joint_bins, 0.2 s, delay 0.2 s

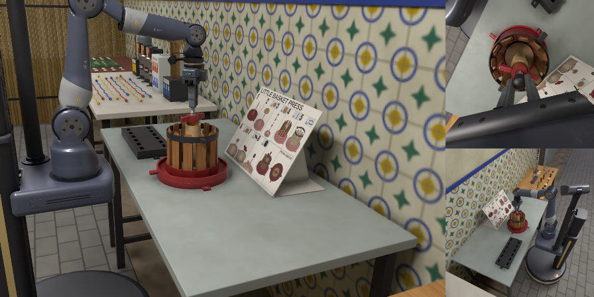R joints 4 16 86 0 79 31, 453 -28 264, 0 0 -100, 57 82 0, 23. Torso joints 428. Base. Camera -16 -1335 587, 38 86 -33, 92 -40 3

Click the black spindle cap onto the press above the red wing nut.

128 128 128 128 128 128 116 128 128 128 128
